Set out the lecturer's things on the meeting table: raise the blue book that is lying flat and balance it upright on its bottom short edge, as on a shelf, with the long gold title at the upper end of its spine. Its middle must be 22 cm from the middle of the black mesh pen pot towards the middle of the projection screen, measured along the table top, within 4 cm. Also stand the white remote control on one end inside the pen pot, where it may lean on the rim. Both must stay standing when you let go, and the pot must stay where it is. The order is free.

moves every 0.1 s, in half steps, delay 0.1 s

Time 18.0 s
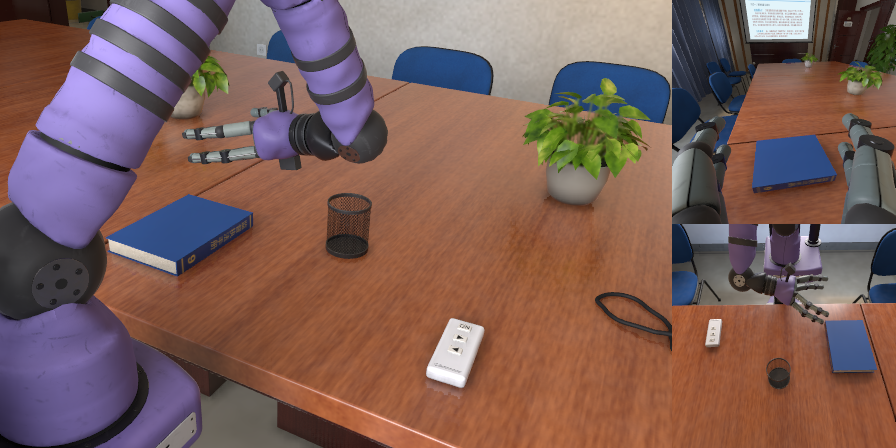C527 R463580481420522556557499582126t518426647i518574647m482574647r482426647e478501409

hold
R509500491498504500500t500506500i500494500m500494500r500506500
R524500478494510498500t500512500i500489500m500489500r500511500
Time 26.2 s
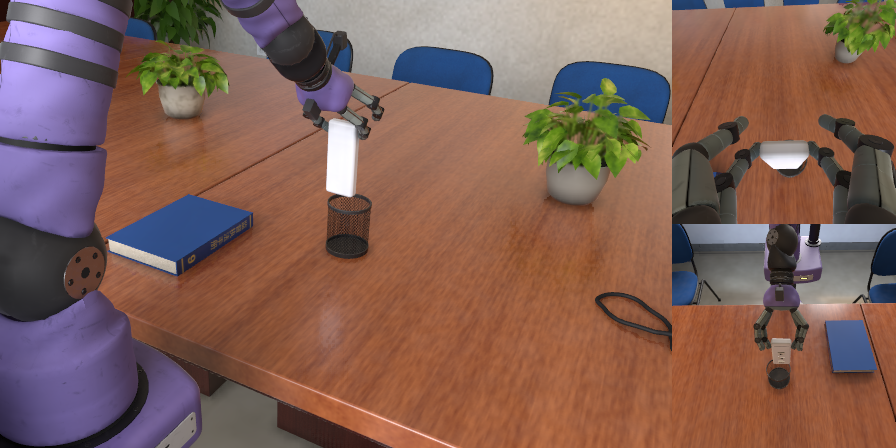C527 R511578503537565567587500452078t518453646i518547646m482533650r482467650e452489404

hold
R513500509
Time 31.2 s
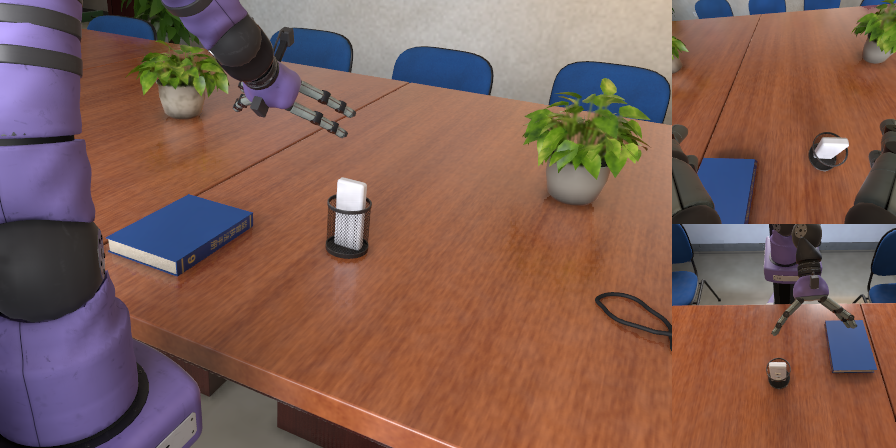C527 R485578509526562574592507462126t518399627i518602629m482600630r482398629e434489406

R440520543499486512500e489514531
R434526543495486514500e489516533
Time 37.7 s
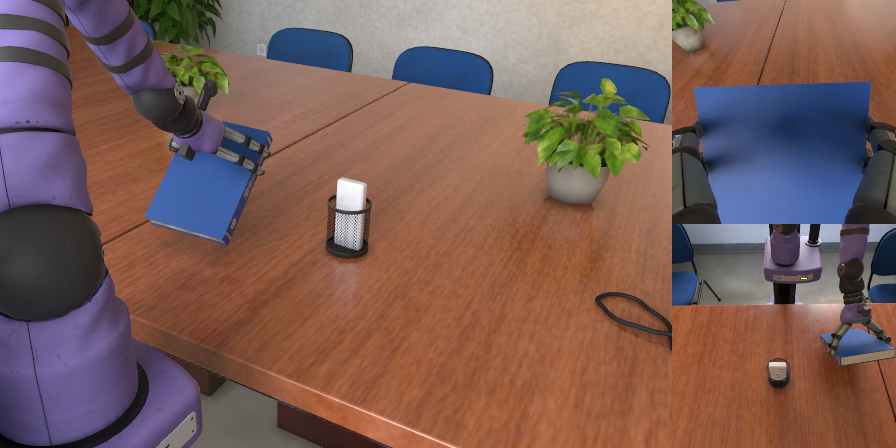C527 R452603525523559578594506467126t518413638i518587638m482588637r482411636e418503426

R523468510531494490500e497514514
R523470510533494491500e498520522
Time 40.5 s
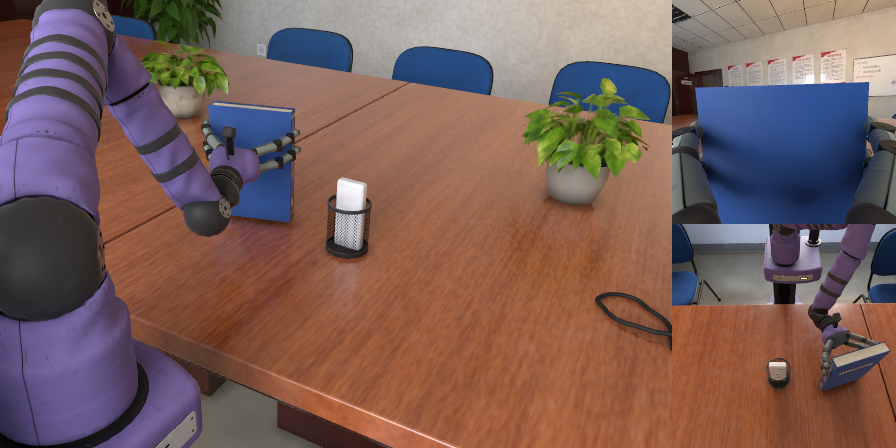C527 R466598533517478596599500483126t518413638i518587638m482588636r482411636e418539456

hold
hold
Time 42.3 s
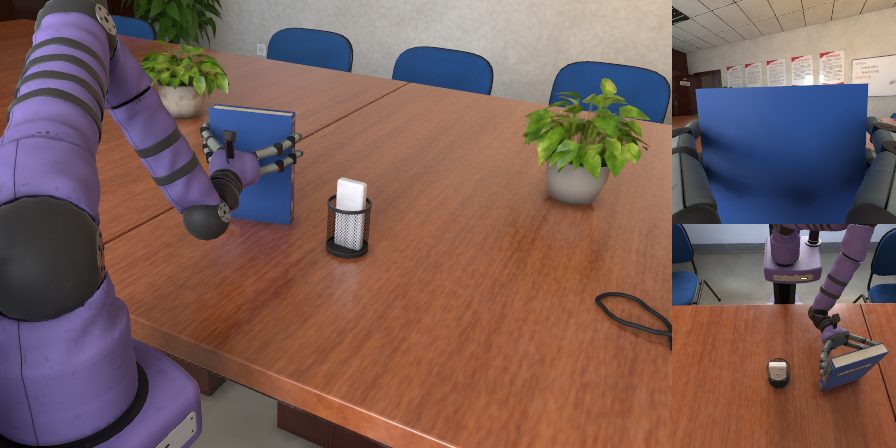C527 R466599532518478596598501482126t518409635i518590636m482593634r482405634e419540456

Rt500491492m500509494
Rt500496497i500506496m500505497r500497497
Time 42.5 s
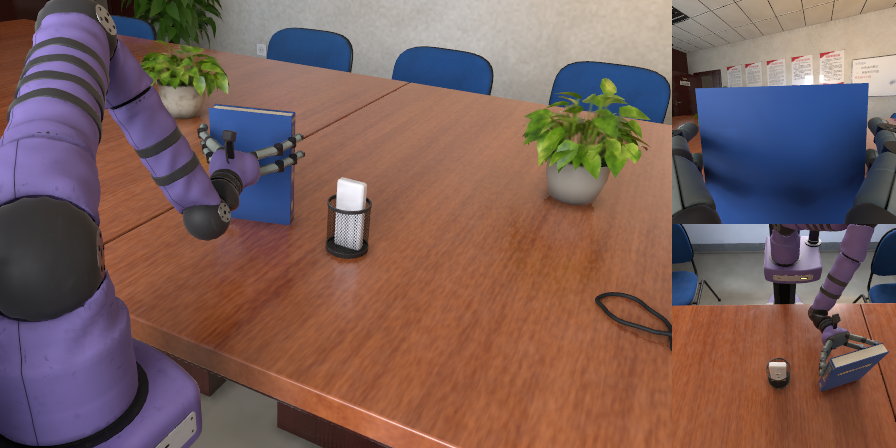C527 R466599532518478596598501482126t518403630i518596632m482598632r482401631e419540456

hold
hold
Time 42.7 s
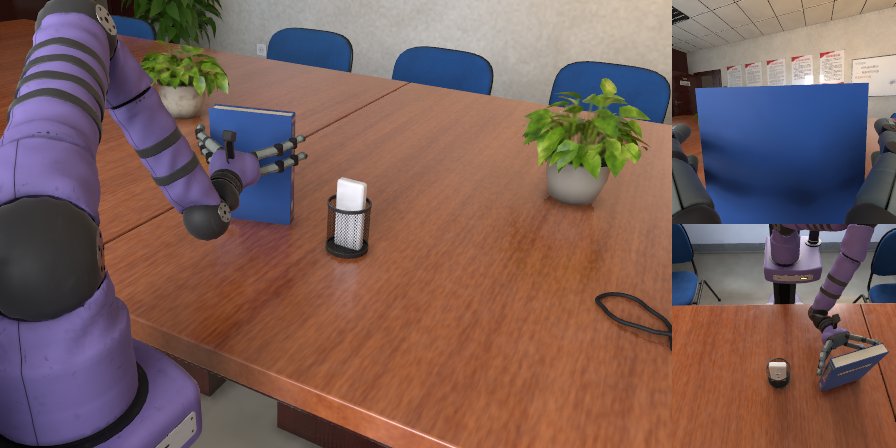C527 R466599532517478596598501482126t518400628i518600630m482603628r482399630e419540456

R498500494
R496500478
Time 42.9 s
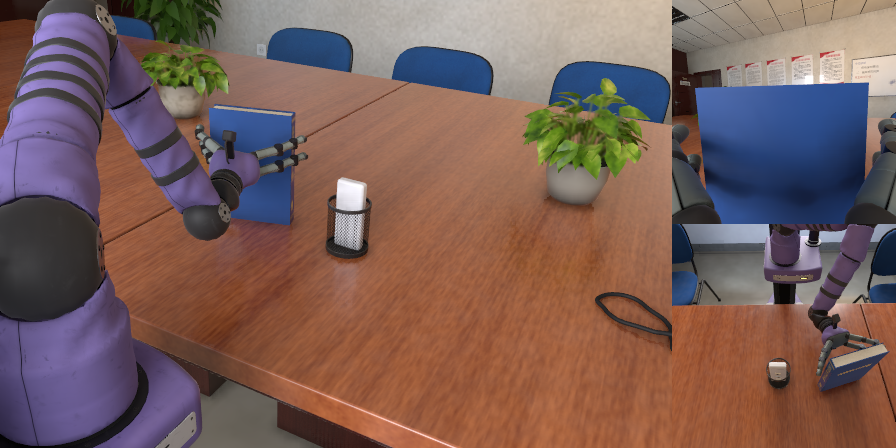C527 R466599532517478596598501482126t518400627i518601629m482603628r482400630e419540456

R491498459
R489490439r500497498
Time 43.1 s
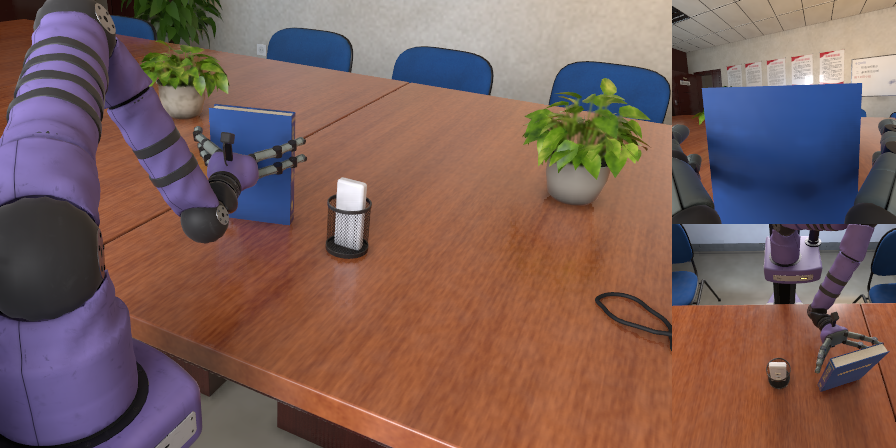C527 R465599529518478596598501482126t518400627i518601629m482603629r482400630e418539456

R486478425e485476485
R486464421e484466479
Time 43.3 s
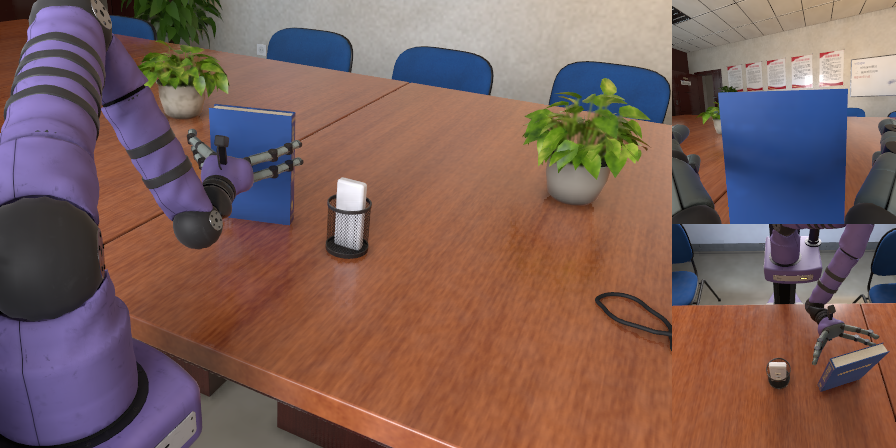C527 R464598521518478596598501482126t518400627i518601629m482603629r482398629e418537455

R488458427e490460475
R493462441e494464477
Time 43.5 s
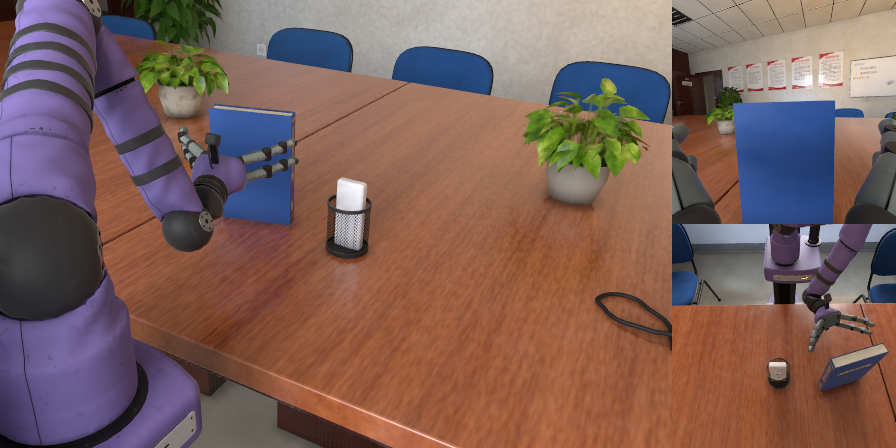C527 R462592511517478596598501482126t518400627i518601629m482603629r482397628e415531451

R493470459
R496482480
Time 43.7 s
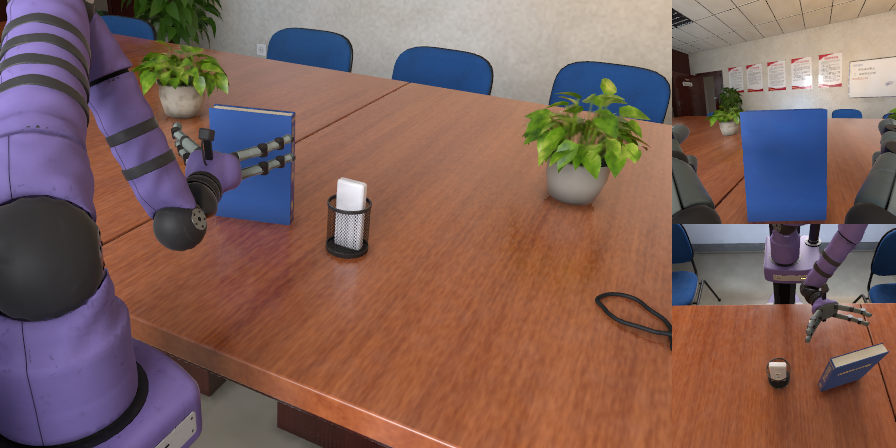C527 R461590507518478596598501482126t518400627i518601629m482603629r482397628e415529450

hold
hold
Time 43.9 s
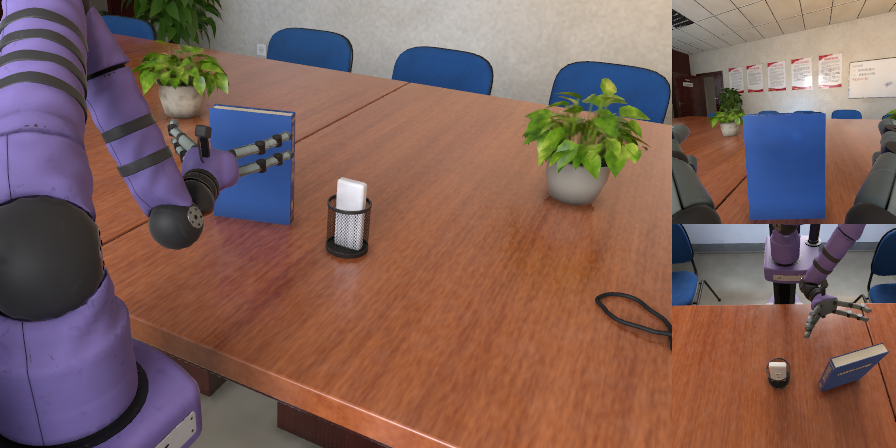C527 R461588505518478596598501482126t518400627i518601629m482603629r482397628e415527448

hold
hold
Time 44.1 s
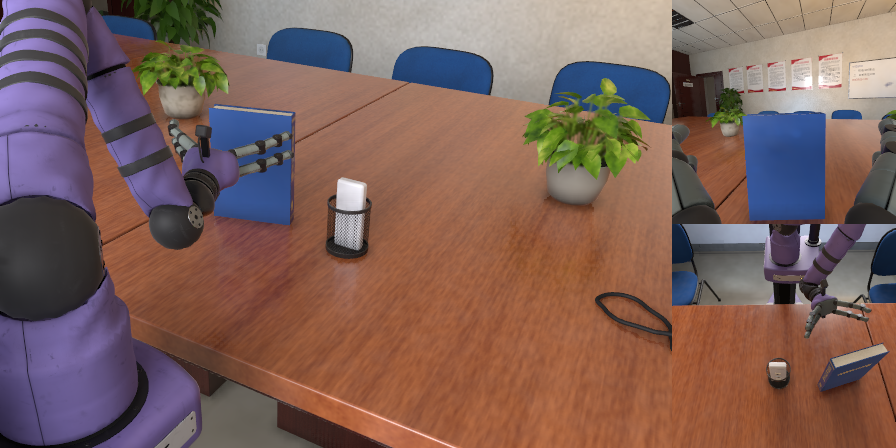C527 R461588505517478596598501482126t518400627i518601629m482603629r482397628e415527448

hold
R500500500
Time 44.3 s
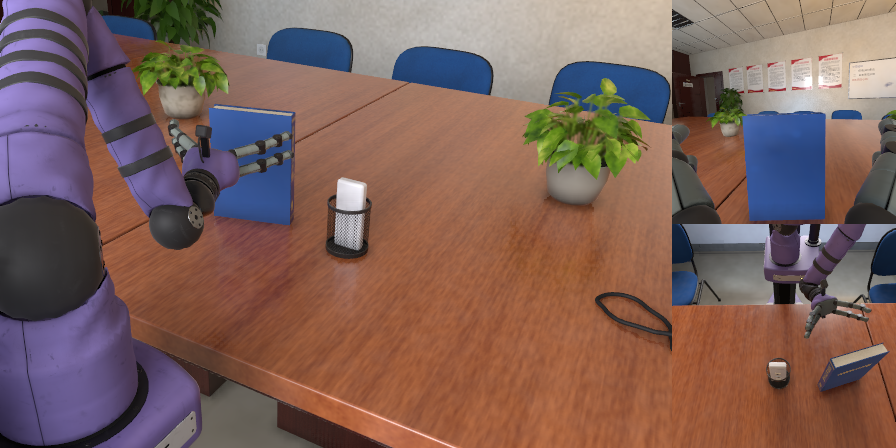C527 R461588505517478596598501482126t518400627i518601629m482603629r482397628e415527448

hold
hold
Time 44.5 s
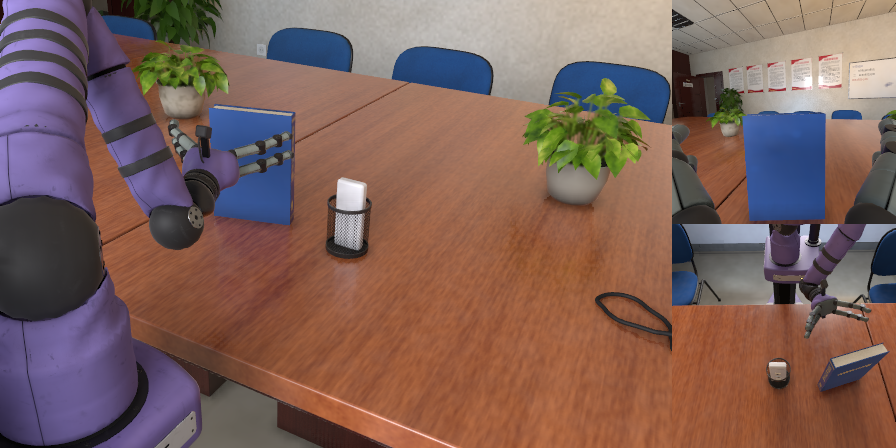C527 R461589505517478596598501482126t518400627i518601629m482603629r482397628e415527448

hold
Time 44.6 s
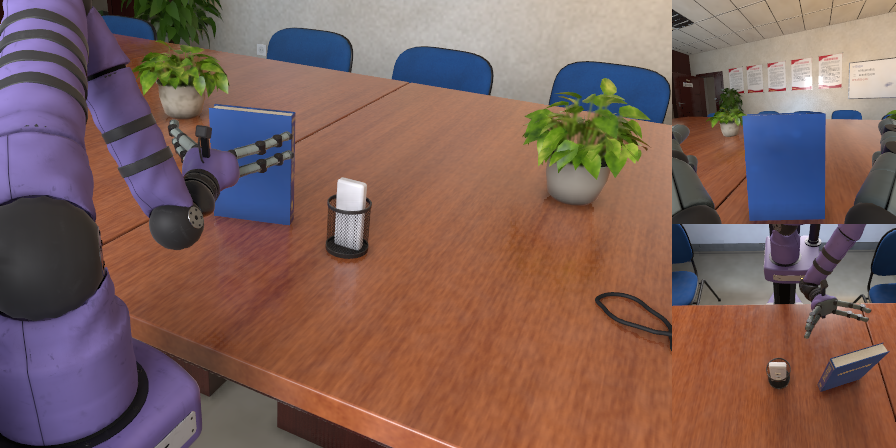C527 R461589505518478596598501482126t518400627i518601629m482603629r482397628e415527448

hold
hold
hold
hold
hold
hold
R500500500
done
